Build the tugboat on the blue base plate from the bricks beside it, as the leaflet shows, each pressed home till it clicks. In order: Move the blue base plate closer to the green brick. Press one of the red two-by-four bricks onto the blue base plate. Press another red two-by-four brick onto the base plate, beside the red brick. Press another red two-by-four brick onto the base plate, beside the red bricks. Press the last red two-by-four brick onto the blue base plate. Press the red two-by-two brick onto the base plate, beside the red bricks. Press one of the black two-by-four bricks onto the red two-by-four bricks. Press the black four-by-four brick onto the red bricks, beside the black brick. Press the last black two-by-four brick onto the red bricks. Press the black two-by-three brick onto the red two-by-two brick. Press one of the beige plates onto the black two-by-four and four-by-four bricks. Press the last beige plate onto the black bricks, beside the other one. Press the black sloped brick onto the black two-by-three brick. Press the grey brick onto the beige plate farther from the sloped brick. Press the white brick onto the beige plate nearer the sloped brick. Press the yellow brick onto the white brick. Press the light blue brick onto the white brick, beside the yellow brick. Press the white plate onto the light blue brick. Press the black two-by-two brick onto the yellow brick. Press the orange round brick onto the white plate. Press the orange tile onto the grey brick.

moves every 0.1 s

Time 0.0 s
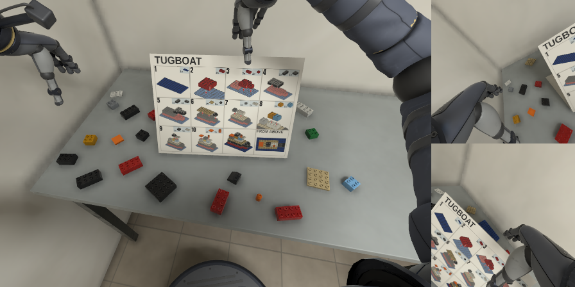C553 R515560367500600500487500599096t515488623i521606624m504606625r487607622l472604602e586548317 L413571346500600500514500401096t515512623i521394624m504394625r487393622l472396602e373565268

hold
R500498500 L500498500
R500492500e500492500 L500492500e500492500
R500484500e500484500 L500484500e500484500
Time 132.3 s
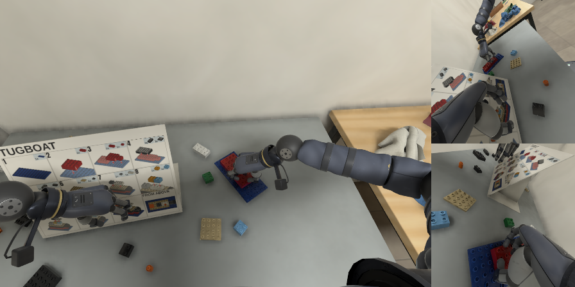C553 R522659329499600500401499517016t517525607i518566608m506545563r490543557l478542551e611588288 L430637290500600500408500461043t515483624i524425625m506424626r490460566l479461560e360557227

R500516500499500497500
R501519501499500497500
R501522500499500497500
R501524500
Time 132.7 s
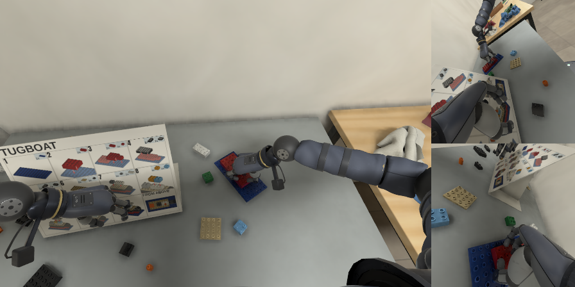C552 R522661331502600501401502517017t518524605i518567606m506545563r490543557l478542551e609589290 L430637290500600501408500461043t515483624i524425625m506424626r490460566l479461560e360557229

R501523499498500498500
R501523499
hold
hold
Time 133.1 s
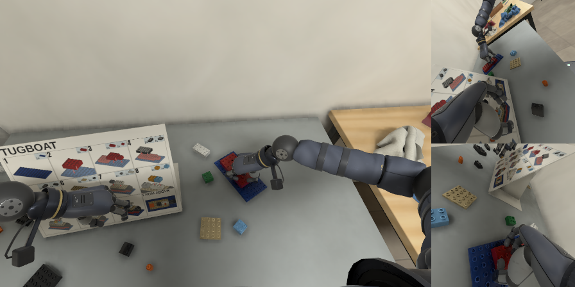C552 R522661331503600500402503517017t518524605i518567605m506545563r490543557l478542551e609590290 L429637290500600501408500461043t515483624i524425625m506424626r490460566l479461560e360557229

R502510499499500502500t500507499i501493499 L490500499500499500500t500503501i500497501m500497500
R502498499499500504500t500501500i500499500 L478500494500498500500
R501497499t500498500i500501499 L469499488499496500500t500502500i500497500
Rt500496500i500502499 L463497483500495500500
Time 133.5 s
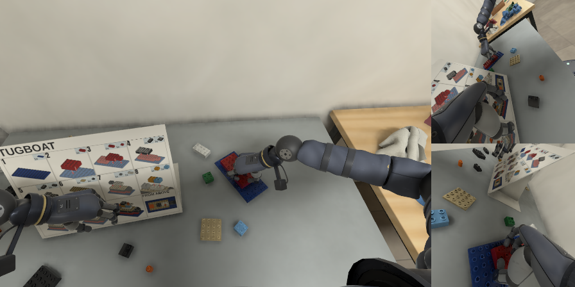C553 R523660329500600499401500517017t518524605i518567606m506545563r490543557l478542551e611588287 L421637285500600500409500458049t515485625i524422626m506421626r490460566l479461560e360552218

R500498499t500497499 L458497479500495500500
R501497499t499499500i499503501m500499504r500498502l501499502 L455498478500494500500
R501492500i499503502m500499506r500498504l500499503 L454499479500494499500
R502485499t499499501i499503502r501497505 L453499478500493500500
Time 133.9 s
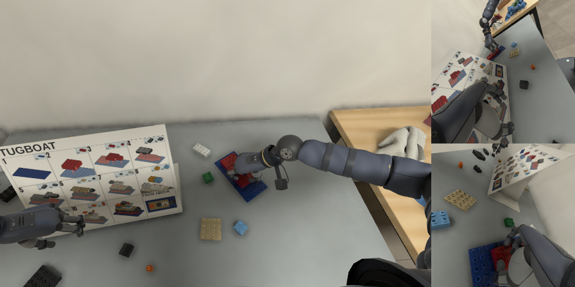C553 R523658329500600500401500517021t517522605i517570606m506544566r490541559l478541553e611588287 L402636276501600501414501450049t515485624i524421625m506421626r490460566l479461560e363544204

R508480493m500500506r500499506l501499505e512485496 L453498478500493500500e511490471
R516477485500499500500m500500505 L453498478500493500500
R526479477m500499505r500501503l501499504 L453498479500492500500
R534483472500499500500r500500502 L453498480500492500500
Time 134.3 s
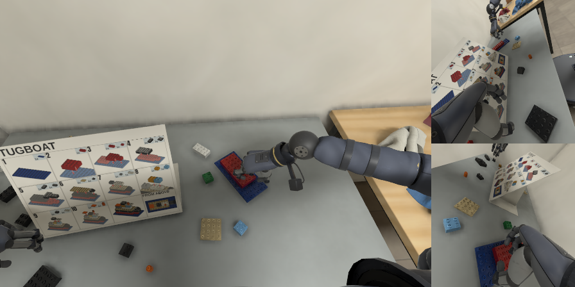C553 R530649323500600500401500516022t517521606i517572607m506544573r490540565l479539558e620580282 L381635267501600501420502440049t515485624i524421625m506421626r490460566l479461560e368540192

R538487469 L452498486500493500500
R539490467500499500500r500500501l500500501 L451498494499492500500
R539491467 L452499508499492500500
R538491467499499500500 L457499521500492500500
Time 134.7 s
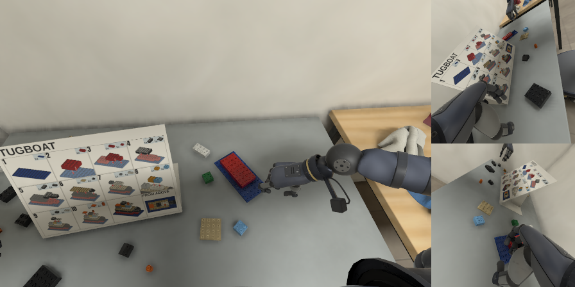C553 R547644309500600501401499515022t517521606i517572607m506543574r490540566l479539559e631565266 L359634265502600501428502431049t515485624i524421625m506421626r490460566l479461560e367542192

R538491468 L468499535500492500500
R538491468 L479499545500492501500
R536492470500499499500 L489500550500492501500
R531493474 L496501551500493500500
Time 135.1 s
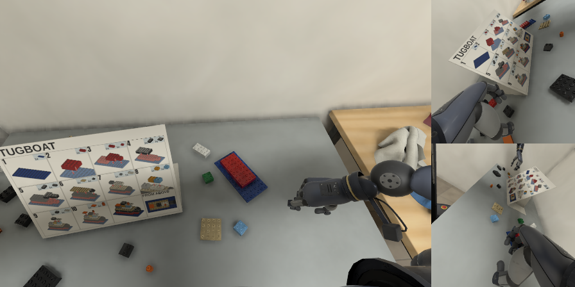C553 R563639294500600501401500514022t517521606i517572607m506543574r490540566l479539559e636546251 L349634283502600502437502422049t515485624i524421625m506421626r490460566l479461560e362547206

R524495480 L499503552500493500500
R518496485 L500505552501493501500
R510498493 L500510550501493501500
R503500498 L500515547500493500500
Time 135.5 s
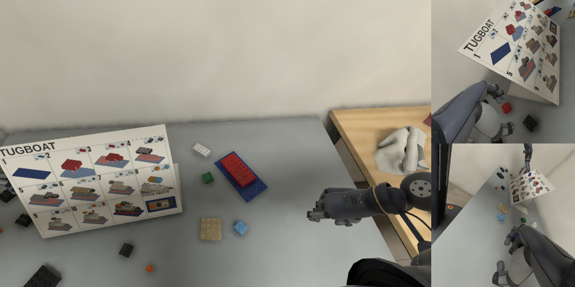C553 R572637288500600501401500514022t517521606i517572607m506543574r490540566l479539559e636537244 L348636305502600502446503416049t515485624i524421625m506421626r490460566l479461560e360553222

L500522541500494500500
R500500500 L500529534501494501500
L500532522501495501500e505514527
L500531511501497501500e505515519
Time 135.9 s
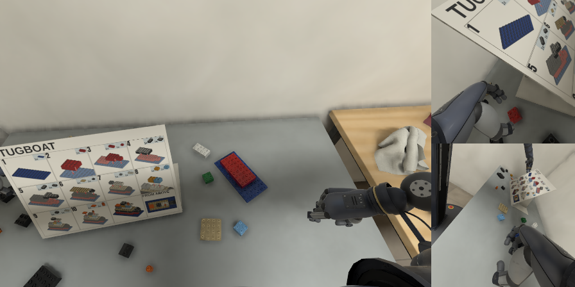C553 R572637287500600500401500514022t517521606i517572607m506543574r490540566l479539559e636537243 L348648320502600502453503412049t515485624i524421625m506421626r490460566l479461560e361561237

L500527504501498501500e504516512
L500524500e504516507
L500518500e503513506
L500513500500500500500e503510503
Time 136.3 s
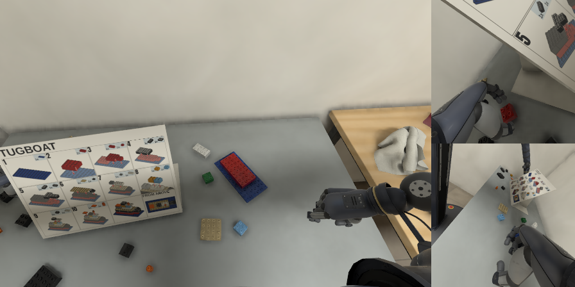C553 R572638288500600500401500514022t517521606i517572607m506543574r490540566l479539559e636537244 L348659322501600503455503411049t515485624i524421625m506421626r490460566l479461560e363568242

L500506500
hold
hold
L500500499t500495500i500504500m500505499
